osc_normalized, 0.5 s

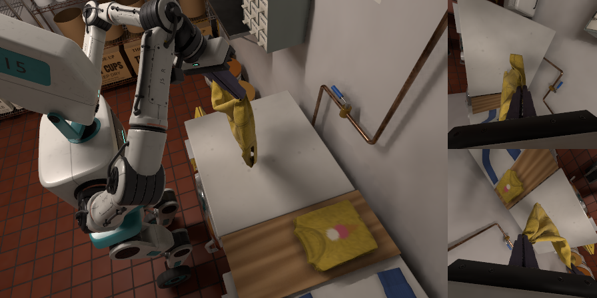R 503 -173 483, 49 -8 -87, -58 71 -39, 3. L 510 86 332, 47 -43 -77, 87 35 34, 4. Base. Camera 333 -638 947, 13 57 -82, 92 -37 -11

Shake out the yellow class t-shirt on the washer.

[-0.097, -0.014, -0.033, -0.199, 0.017, 0.428, 0.95, -0.052, 0.135, 0.178, 0.261, -0.064, -0.122, 0.95, 0.000, 0.000, 0.000]
